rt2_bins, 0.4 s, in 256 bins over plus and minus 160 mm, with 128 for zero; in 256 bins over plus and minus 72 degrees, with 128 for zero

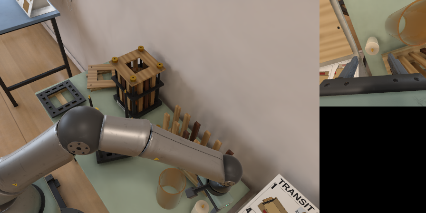R 533 -360 194, -1 0 -100, 20 98 0, 72. Base. Camera 214 -436 985, 42 46 -78, 78 -62 6

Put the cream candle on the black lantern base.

0 128 127 107 128 128 128 88 128 128 128
